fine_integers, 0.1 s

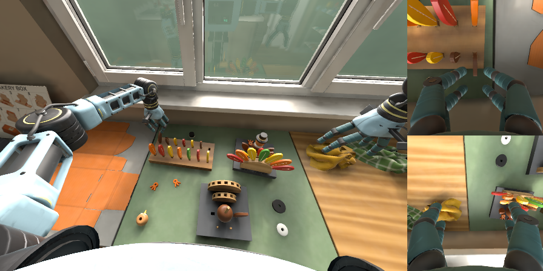R 413 -420 276, 0 0 -100, 0 100 0, 112, tips 19 -66 131, 19 66 131, -19 66 131, -19 -66 131. L 575 280 111, -7 1 -100, 7 100 0, 28, tips 19 22 131, 19 -22 131, -19 -22 131, -19 22 131. Base. Camera 130 6 633, 62 6 -78, 9 -100 0
41321,-41977,27634,-6,-31396,-8,11170,1859,-6587,13115,1857,6571,13121,-1857,6571,13121,-1857,-6571,13121,57472,27973,11127,-1147,-30669,-42,2816,1889,2229,13137,1857,-2207,13133,-1857,-2183,13094,-1857,2193,13103,0,0,0

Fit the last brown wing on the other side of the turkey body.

41314,-41987,27629,-7,-31404,-3,11170,1859,-6583,13117,1857,6567,13123,-1857,6567,13123,-1857,-6567,13123,57590,28024,10071,-963,-30727,-96,2821,1892,2261,13176,1857,-2264,13145,-1857,-2161,13094,-1857,2201,13097,-3,-5,1
